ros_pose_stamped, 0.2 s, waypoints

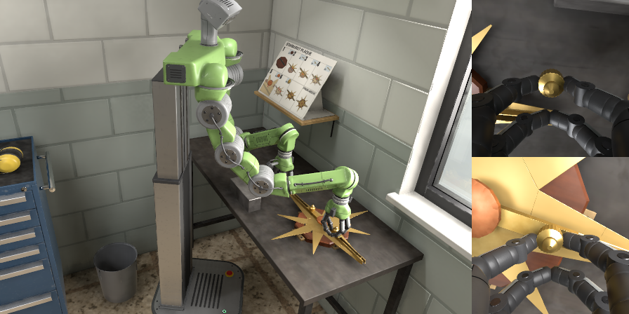R 569 -210 876, 0 0 -100, 79 -61 0, 19, tips 18 -17 147, 18 18 147, -18 5 142, -18 -5 142. L 360 26 926, 0 0 -100, -57 82 0, 18, tips 18 17 146, 18 -17 146, -18 -5 142, -18 6 142. Base. Camera 241 -1457 1864, -5 88 -48, 100 8 5
right_pose: {position: {x: 0.5693, y: -0.2096, z: 0.8760}, orientation: {x: 0.898, y: 0.441, z: -0.003, w: 0.000}}
right_gripper: {position: 0.0190}
right_thumb: {thumb_x: 0.0183, thumb_y: -0.0174, thumb_z: 0.1466}
right_index: {index_x: 0.0184, index_y: 0.0175, index_z: 0.1466}
right_middle: {middle_x: -0.0184, middle_y: 0.0055, middle_z: 0.1423}
right_ring: {ring_x: -0.0184, ring_y: -0.0051, ring_z: 0.1423}
left_pose: {position: {x: 0.3597, y: 0.0259, z: 0.9260}, orientation: {x: 0.301, y: -0.953, z: 0.001, w: 0.003}}
left_gripper: {position: 0.0181}
left_thumb: {thumb_x: 0.0185, thumb_y: 0.0175, thumb_z: 0.1461}
left_index: {index_x: 0.0184, index_y: -0.0166, index_z: 0.1462}
left_middle: {middle_x: -0.0184, middle_y: -0.0054, middle_z: 0.1419}
left_ring: {ring_x: -0.0184, ring_y: 0.0058, ring_z: 0.1417}
base: {forward: 0.0000, left: 0.0000, turn_left: 0.000}

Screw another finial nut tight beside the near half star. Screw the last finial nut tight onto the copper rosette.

right_pose: {position: {x: 0.5697, y: -0.2089, z: 0.8761}, orientation: {x: 0.898, y: 0.441, z: -0.002, w: 0.000}}
right_gripper: {position: 0.0044}
right_thumb: {thumb_x: 0.0188, thumb_y: 0.0041, thumb_z: 0.1368}
right_index: {index_x: 0.0184, index_y: -0.0122, index_z: 0.1326}
right_middle: {middle_x: -0.0184, middle_y: -0.0096, middle_z: 0.1343}
right_ring: {ring_x: -0.0184, ring_y: 0.0108, ring_z: 0.1334}
left_pose: {position: {x: 0.3600, y: 0.0261, z: 0.9261}, orientation: {x: 0.301, y: -0.953, z: 0.001, w: 0.003}}
left_gripper: {position: 0.0031}
left_thumb: {thumb_x: 0.0185, thumb_y: -0.0002, thumb_z: 0.1384}
left_index: {index_x: 0.0184, index_y: 0.0074, index_z: 0.1354}
left_middle: {middle_x: -0.0184, middle_y: 0.0058, middle_z: 0.1360}
left_ring: {ring_x: -0.0184, ring_y: -0.0046, ring_z: 0.1364}
base: {forward: 0.0001, left: -0.0001, turn_left: 0.000}
